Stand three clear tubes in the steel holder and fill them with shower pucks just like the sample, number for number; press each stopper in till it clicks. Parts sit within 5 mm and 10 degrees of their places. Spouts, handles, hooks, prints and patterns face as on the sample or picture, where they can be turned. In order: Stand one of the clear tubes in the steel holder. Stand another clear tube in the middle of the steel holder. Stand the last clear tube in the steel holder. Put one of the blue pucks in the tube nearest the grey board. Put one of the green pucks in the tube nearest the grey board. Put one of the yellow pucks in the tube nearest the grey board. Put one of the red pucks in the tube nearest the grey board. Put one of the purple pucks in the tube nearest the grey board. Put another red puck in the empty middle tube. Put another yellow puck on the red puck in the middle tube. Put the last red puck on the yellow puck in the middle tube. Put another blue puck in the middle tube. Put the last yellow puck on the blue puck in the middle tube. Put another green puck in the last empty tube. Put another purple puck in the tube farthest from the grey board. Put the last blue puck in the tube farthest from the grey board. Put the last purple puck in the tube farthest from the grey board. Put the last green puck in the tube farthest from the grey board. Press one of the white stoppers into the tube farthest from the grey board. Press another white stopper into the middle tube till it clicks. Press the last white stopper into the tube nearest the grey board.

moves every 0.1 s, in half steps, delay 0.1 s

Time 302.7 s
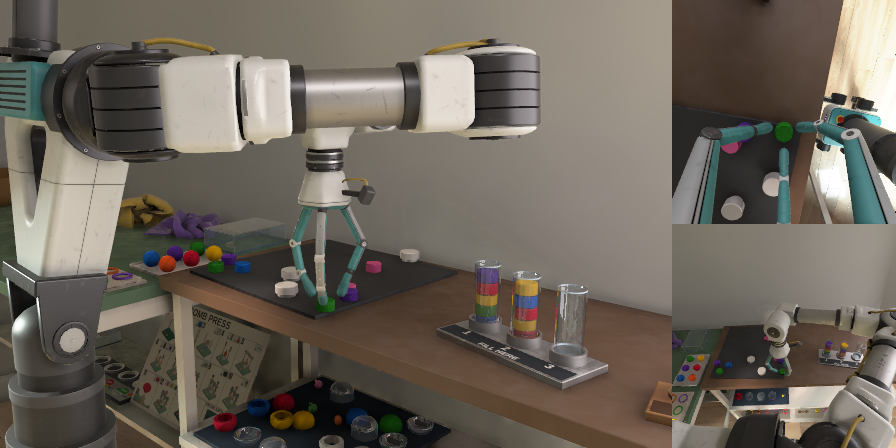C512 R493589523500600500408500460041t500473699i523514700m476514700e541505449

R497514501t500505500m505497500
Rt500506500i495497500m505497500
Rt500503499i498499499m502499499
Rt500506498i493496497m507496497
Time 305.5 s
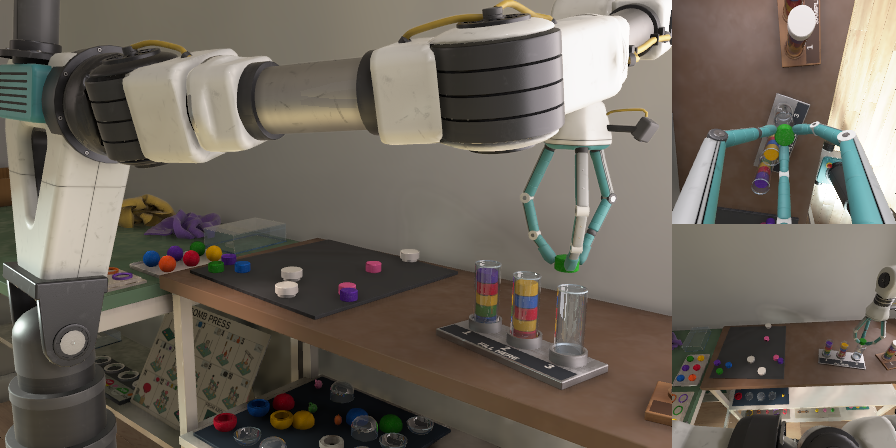C512 R574560469499600500408499460027t500481699i518511699m483510699e529501394

R503512497
hold
hold
Ri494497499m504497499
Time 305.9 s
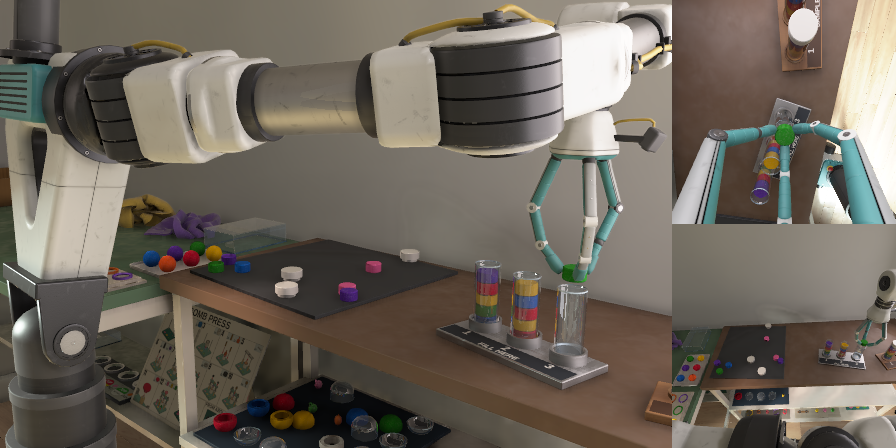C512 R575562468500600500408500460027t500481699i519510699m484511699e529502393

hold
R497500501
R497508503
R497514503
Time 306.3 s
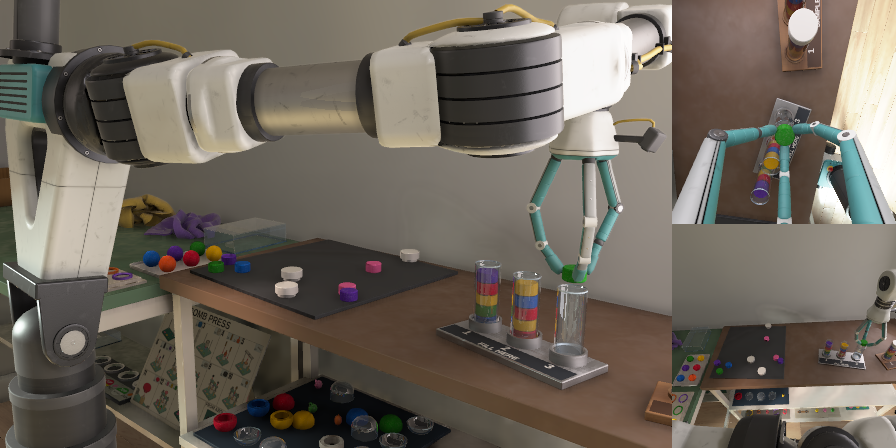C512 R576562469500600500408500460027t500481699i518511699m484510699e529502393

R495518502
R495516502t500502499i497498499m502499499
R496512500t500501500i500500501m501500500
Rt500499500i501501500m499500500
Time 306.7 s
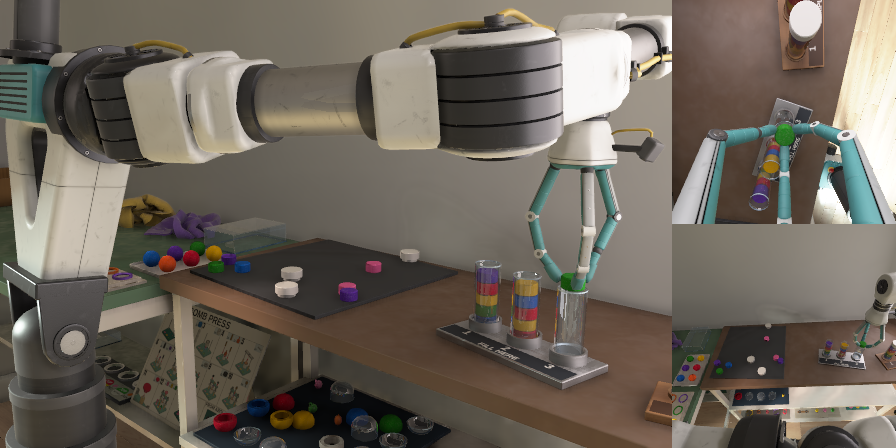C512 R575566469500600500408500460027t500481699i518511700m483511699e529503393

Rt500498500i501501500m498501500
R497496501t500497500i502501499m498501500
R497490501t500497500i503501500m497502500
R495476502t500495500i504502500m495502500
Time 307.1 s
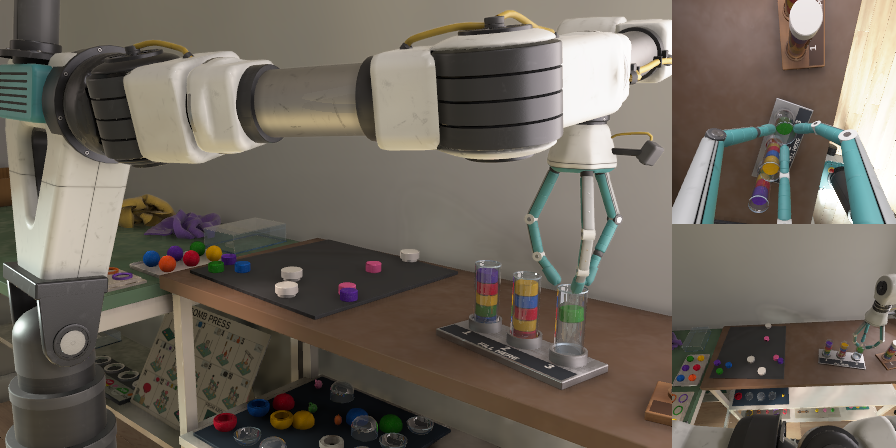C512 R575566469500600500408500460032t500478699i520512700m481512699e529503393

R491456507
R475446520t500497500
R454450540500498500500
R428470566e512484524
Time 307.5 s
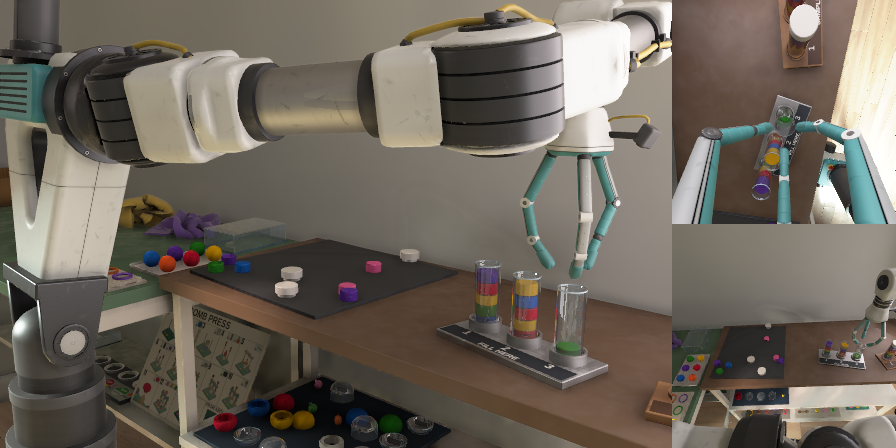C512 R574560471500600500408500460041t500473699i524514700m477514699e529502394

R404494589500496500500
R387514606500494500500
R377526613500494500500
R374530616500494500500
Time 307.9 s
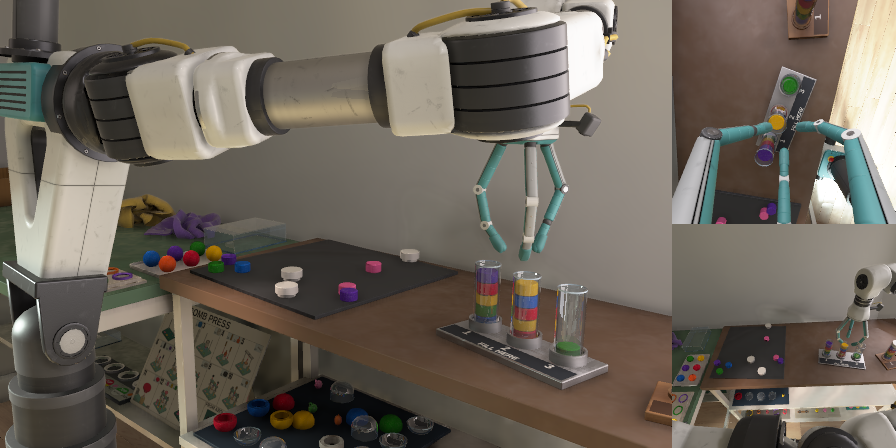C512 R559559485500600500409500458041t500473699i524514700m477514699e532500400

R372530617502494501500e530494585
R372530617501494503500e529492594
R372530617501494503500
R372530617502494501500
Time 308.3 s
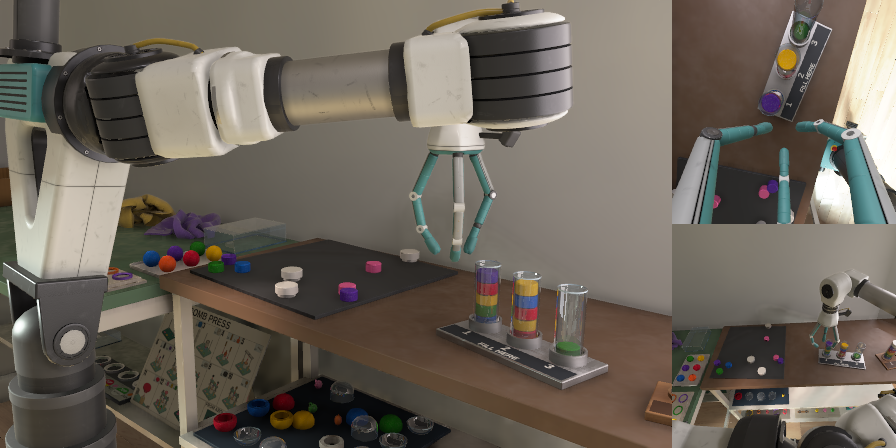C512 R539565504500600499411500455041t500473699i524514700m477514699e537499413

R372532617502492501500
R372532615e513502634
R375534614502494501500e506504636
R386546601500494500500e500512629
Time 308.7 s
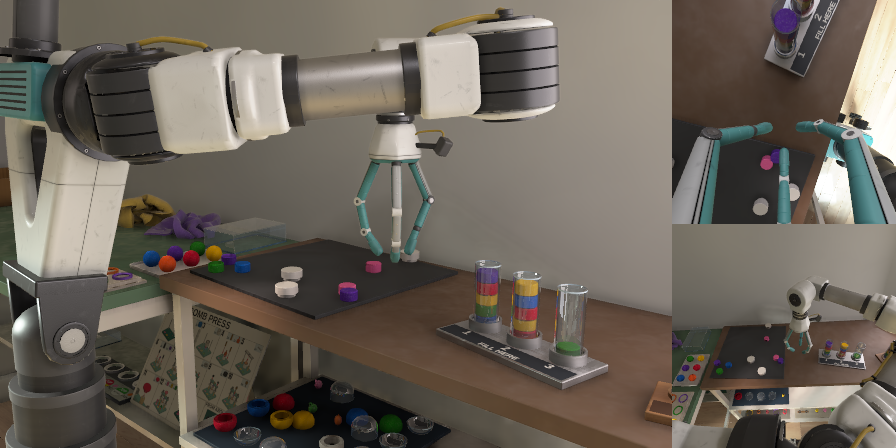C512 R518570523500600500412500452041t500473699i524514700m477514699e541498434

R409562582e496526608
R437570556e495530571
R464566531
R482550512
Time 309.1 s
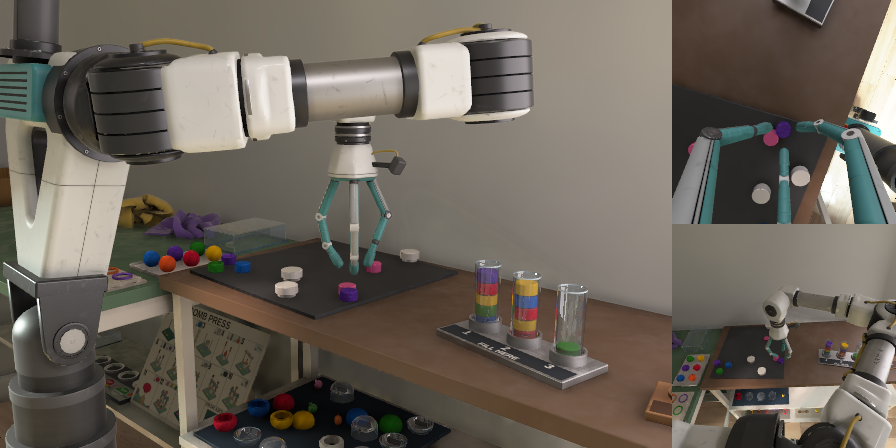C512 R504580536501600499414500450041t500473699i524514700m477514699e540501455

hold
R497512501502500501500
hold
hold
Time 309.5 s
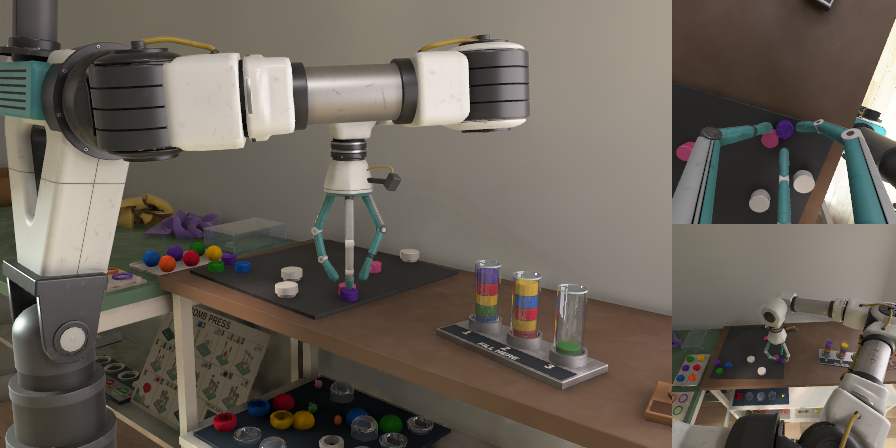C512 R503585537500600500414500450041t500473699i524514700m477514699e540504457

hold
R499508497
R497518497
R497528497
R496530499t500502500i497498500m502499500
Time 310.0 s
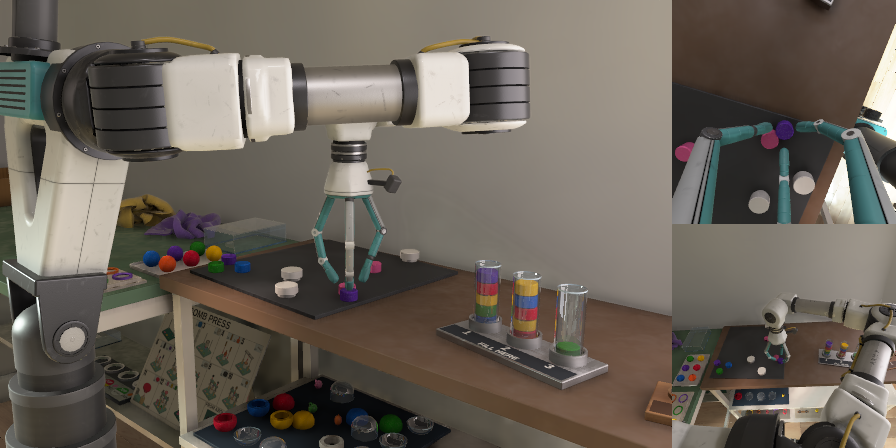C512 R503587536500600500414500450041t500473699i524514700m477514699e540504456

R498524499t500508500i492495500m507496500
R497514501t500502500i497498499m503498500
Rt500505499i493496498m507495498
Rt500503500i496498500m503498500
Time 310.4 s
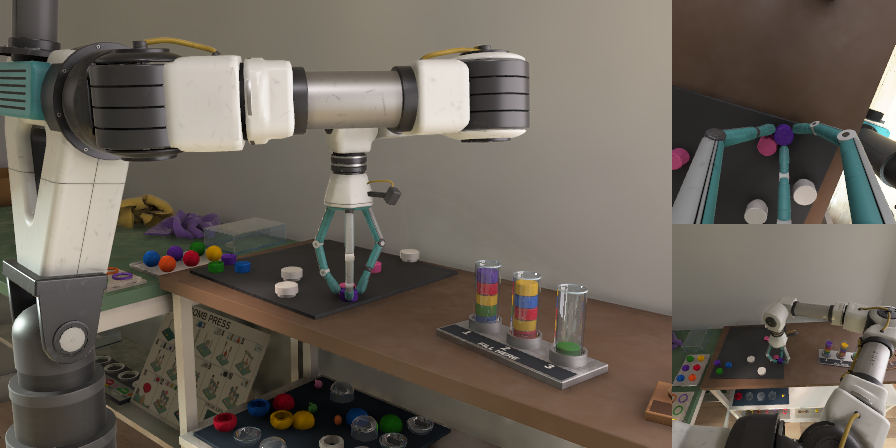C512 R503591536500600500414500450030t500478699i518510700m481511699e540507457

Ri497498501m503498501
Rt500501499i498499499m503499499
R498492499t500504498i494497497m507496497
R498480499
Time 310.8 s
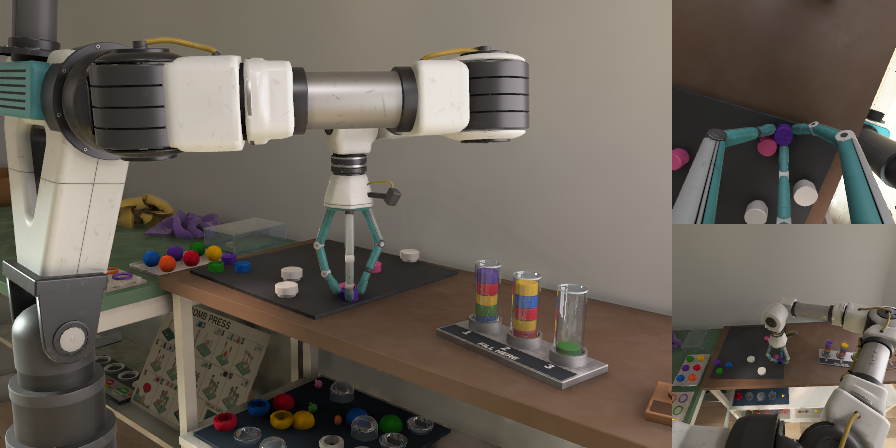C512 R503591536500600500414500450028t500479699i517510700m483510700e540507457

R505456493m505497498
R515434484
R540422458
R568420432
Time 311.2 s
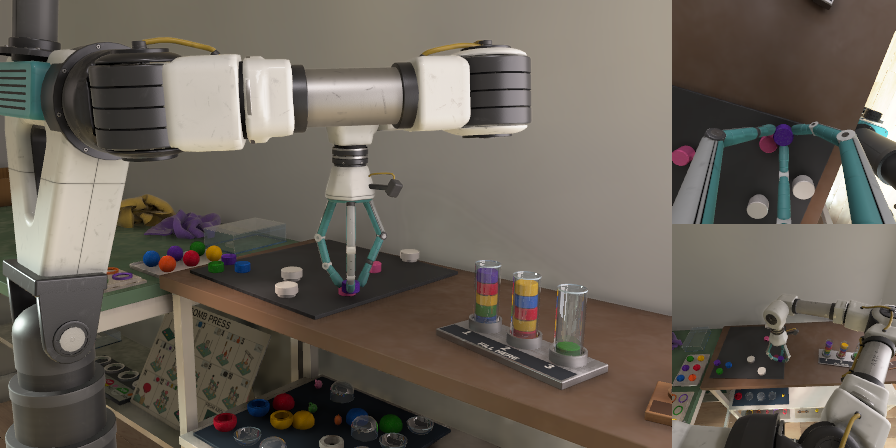C512 R505585535500600500414500450027t500479699i516510699m483510699e541503453

R593428408
R609438395
R615446389e489488360
R618448388e481490363
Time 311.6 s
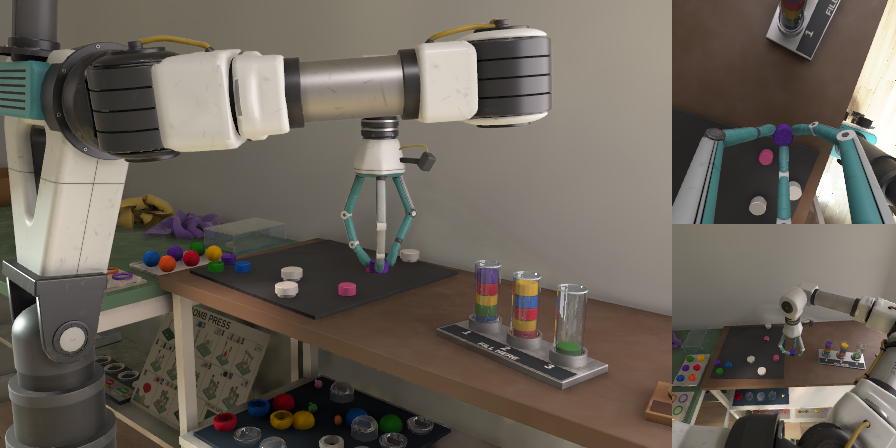C512 R517574523500600500414500450027t500479699i516510699m483510699e541500437

R619450386e475490374
R616448387
R617448385
R618448388
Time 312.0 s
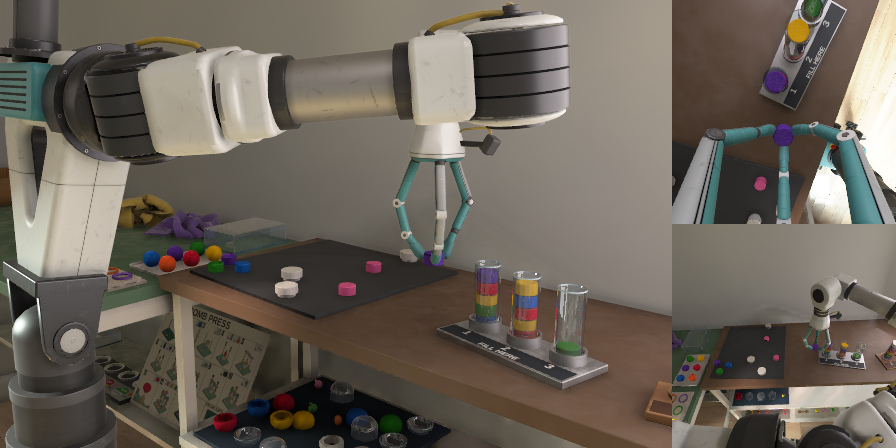C512 R537566504500600500414500450027t500479699i516510699m483510699e538499415

R619448386
R616450387
R613454390
R604464397
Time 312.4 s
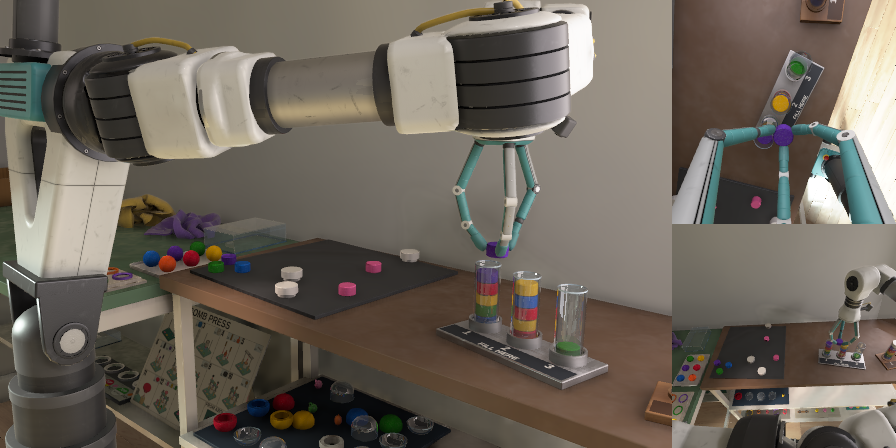C512 R557559486499600501414500450027t500479699i516510699m483510699e532500401

R585490416
R565518435
R539540462
R518546481
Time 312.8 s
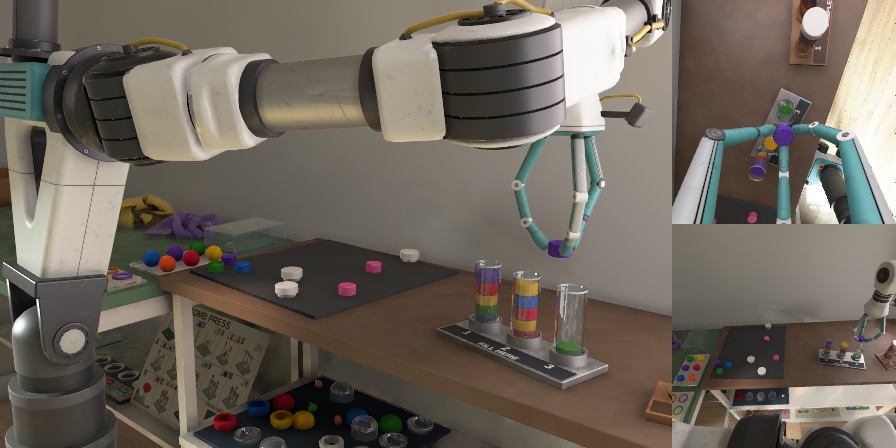C512 R573556471499600501414500450027t500479699i516510699m483510699e529501395

R505534493e497504492
hold
hold
hold
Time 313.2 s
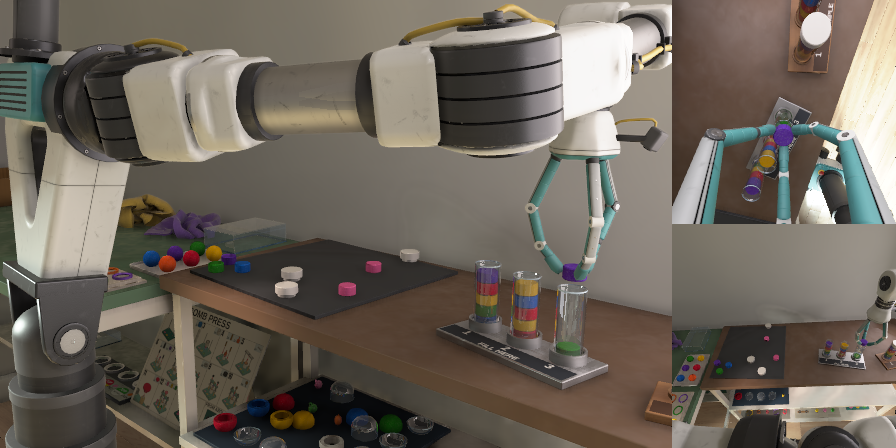C512 R575562468500600500414500450027t500479699i516510699m483510699e529502393

hold
R497502501
R496510500
R496516500i496496498m506497498
R496516500t500502500i497497499m504498499
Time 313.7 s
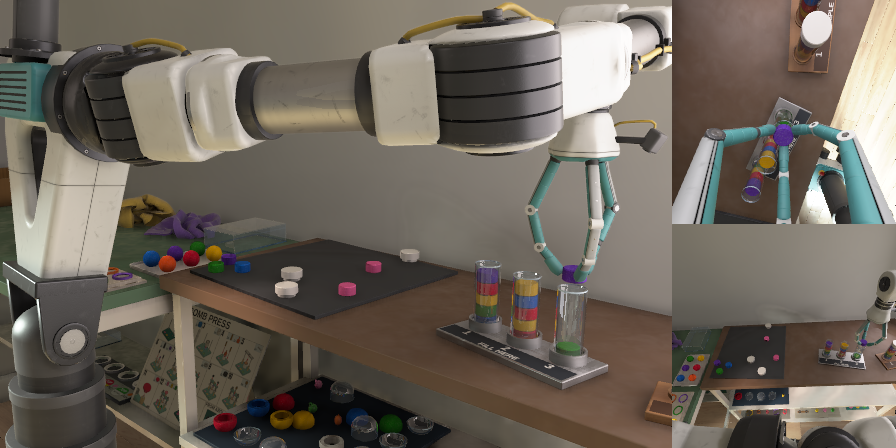C512 R575563468500600500414500450027t500479699i516510699m483510699e529502393

R496512500t500501500i499499500m501499500
R496508500t500499500i500501500m499500500
Ri501501500m499501500
Rt500498500i501501500m498501500
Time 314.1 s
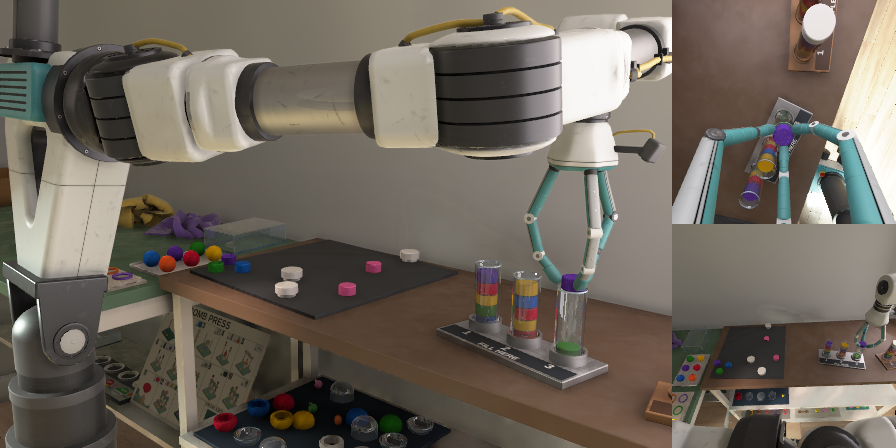C512 R575566468500600500414500450028t500478699i517510699m482510699e528503393

R497494501t500498500i502502500m498501500
R497484503t500497500i504503500m496502500
R491466507t500497500i504503500m496502500
R481450516i503502500m497502500
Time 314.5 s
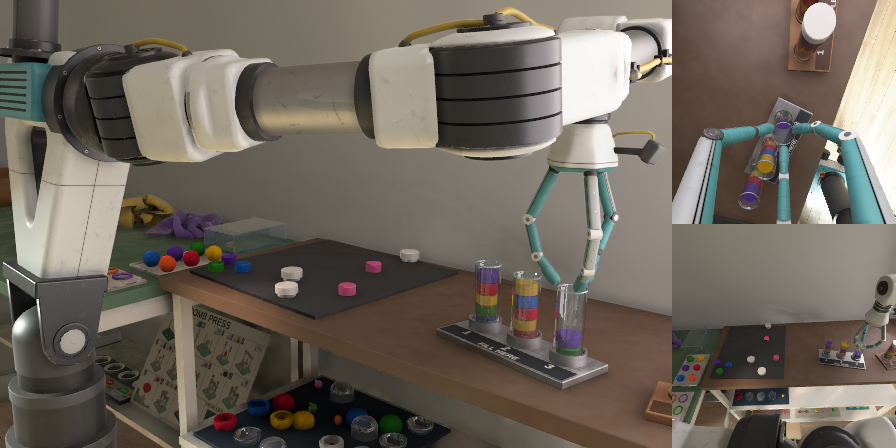C512 R575566468500600500414500450034t500476699i520512699m480511699e528503393

R455448538
R428458562i501500500
R401480587
R382498606500502500500e523490546
